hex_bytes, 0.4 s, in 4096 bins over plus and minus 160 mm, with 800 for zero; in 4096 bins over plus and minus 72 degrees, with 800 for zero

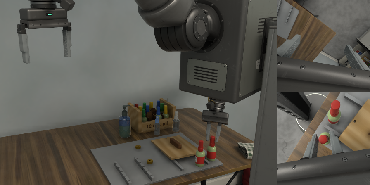R 324 581 1200, -18 87 -47, -93 0 36, 29. L -242 141 795, 0 100 0, -69 0 -72, 110. Base. Camera 1441, 0 29 96, 100 0 0

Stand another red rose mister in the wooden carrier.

800803805800800800DE0800800800800800800000800800800
